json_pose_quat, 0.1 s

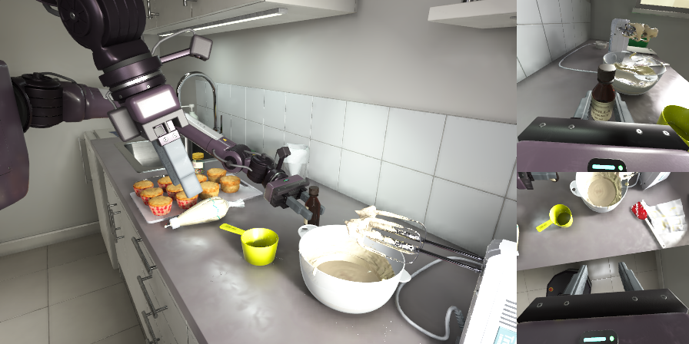R 540 -21 261, 31 14 -94, 66 -75 10, 55. L 705 313 73, 75 -61 -25, -63 -78 0, 35. Camera 716 -378 410, -20 92 -33, 98 21 1
{"right": {"position": [0.540, -0.021, 0.261], "rotation": [0.011, -0.919, -0.355, -0.171], "gripper": 0.055}, "left": {"position": [0.705, 0.313, 0.073], "rotation": [0.203, 0.747, -0.263, 0.576], "gripper": 0.035}}

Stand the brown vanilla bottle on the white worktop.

{"right": {"position": [0.540, -0.020, 0.261]}, "left": {"position": [0.707, 0.317, 0.048], "rotation": [0.202, 0.747, -0.262, 0.577], "gripper": 0.025}}
